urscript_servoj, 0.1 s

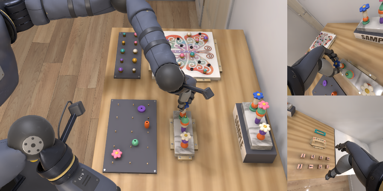R joints 96 45 -76 102 -112 87 -125, 588 -186 243, 0 0 -100, 100 0 0, 96, tips 15 -12 123, 21 106 124, 4 106 125, -13 107 122, -28 104 102. L joints 98 32 -108 80 72 -103 132, 605 282 85, 0 0 -100, -7 -100 0, 24, tips 15 -26 124, 24 -65 126, 7 -66 125, -9 -40 64, -21 -39 58. Torso joints 619. Camera 782 -426 890, -28 62 -73, 91 41 0
servoj([1.6842, 0.7849, -1.3266, 1.7868, -1.9616, 1.5115, -2.1741]) # right
rq_move(0) # right
set_thumb([0.015, -0.012, 0.123]) # right
set_index([0.021, 0.106, 0.124]) # right
set_middle([0.004, 0.106, 0.125]) # right
set_ring([-0.013, 0.107, 0.122]) # right
set_little([-0.028, 0.104, 0.102]) # right
servoj([1.7033, 0.5570, -1.8842, 1.3957, 1.2501, -1.7976, 2.3076]) # left
rq_move(190) # left
set_thumb([0.015, -0.026, 0.124]) # left
set_index([0.024, -0.065, 0.126]) # left
set_middle([0.007, -0.066, 0.125]) # left
set_ring([-0.009, -0.040, 0.064]) # left
set_little([-0.021, -0.039, 0.058]) # left
set_torso([0.619])

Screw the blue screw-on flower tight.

servoj([1.6846, 0.7846, -1.3265, 1.7877, -1.9616, 1.5124, -2.1731]) # right
servoj([1.7172, 0.6036, -1.8940, 1.4831, 1.1900, -1.7311, 2.2019]) # left
rq_move(230) # left
set_thumb([0.016, -0.037, 0.122]) # left
set_index([0.023, -0.059, 0.124]) # left
set_middle([0.007, -0.061, 0.123]) # left
set_ring([-0.009, -0.040, 0.061]) # left
set_little([-0.020, -0.039, 0.055]) # left
